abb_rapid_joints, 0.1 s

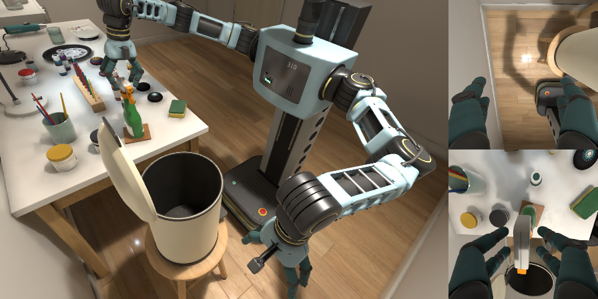R joints 108 41 -88 70 -86 101 31, 579 -268 974, 14 -1 -99, -99 1 -14, 44, tips 19 -30 131, 19 30 131, -19 30 131, -19 -29 131. L joints 86 53 -72 69 -98 103 -76, 552 393 866, 0 0 -100, 0 -100 0, 112, tips 19 66 131, 19 -66 131, -19 -66 131, -19 66 131. Torso joints 538. Camera 770 444 1360, -48 -52 -70, -78 63 7
T_ROB_R: MoveAbsJ [108.1,40.7,-87.7,70.5,-86.0,101.0,31.1], vmax, fine, tool0;
T_ROB_R: g_MoveTo 43.7;
T_ROB_R: Set_thumb [18.6,-29.9,130.7];
T_ROB_R: Set_index [18.6,30.0,131.2];
T_ROB_R: Set_middle [-18.6,29.6,131.3];
T_ROB_R: Set_ring [-18.6,-29.5,130.8];
T_ROB_L: MoveAbsJ [86.3,53.5,-72.0,69.2,-97.6,103.2,-75.5], vmax, fine, tool0;
T_ROB_L: g_MoveTo 111.7;
T_ROB_L: Set_thumb [18.6,66.1,131.0];
T_ROB_L: Set_index [18.6,-66.1,131.0];
T_ROB_L: Set_middle [-18.6,-66.1,131.0];
T_ROB_L: Set_ring [-18.6,66.1,131.0];
Set_torso [537.7];

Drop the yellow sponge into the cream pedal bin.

T_ROB_R: MoveAbsJ [110.2,39.6,-87.1,68.5,-85.5,103.5,31.0], vmax, fine, tool0;
T_ROB_R: g_MoveTo 80.6;
T_ROB_R: Set_thumb [18.6,-49.3,130.8];
T_ROB_R: Set_index [18.6,48.7,131.2];
T_ROB_R: Set_middle [-18.6,49.3,131.3];
T_ROB_R: Set_ring [-18.6,-49.2,130.8];
